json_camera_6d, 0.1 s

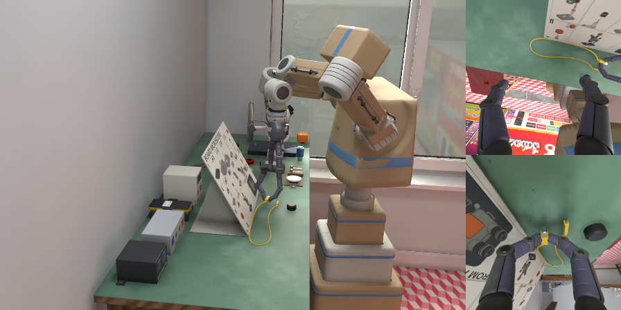R 125 155 1872, -19 97 -14, 93 13 -35, 5, tips 0 -9 144, 0 13 145. L 129 36 1572, -1 95 30, -10 -30 95, 123, tips 0 71 147, 0 -69 148. Base. Camera 785, 1 -94 -33
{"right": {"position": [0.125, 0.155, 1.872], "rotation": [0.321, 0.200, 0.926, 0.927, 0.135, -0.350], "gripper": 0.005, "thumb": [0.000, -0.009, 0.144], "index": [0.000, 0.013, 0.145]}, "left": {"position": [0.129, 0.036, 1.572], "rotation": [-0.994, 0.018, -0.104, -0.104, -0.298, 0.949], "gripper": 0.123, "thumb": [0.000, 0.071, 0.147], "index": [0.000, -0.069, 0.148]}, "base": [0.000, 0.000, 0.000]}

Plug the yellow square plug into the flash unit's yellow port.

{"right": {"position": [0.126, 0.139, 1.865], "rotation": [0.271, 0.191, 0.943, 0.943, 0.144, -0.300], "gripper": 0.000, "thumb": [0.000, 0.022, 0.123], "index": [0.000, -0.033, 0.110]}, "left": {"position": [0.133, 0.033, 1.584], "rotation": [-0.959, 0.069, -0.276, -0.285, -0.238, 0.929], "gripper": 0.106, "thumb": [0.000, 0.059, 0.150], "index": [0.000, -0.050, 0.151]}, "base": [0.000, 0.000, 0.000]}
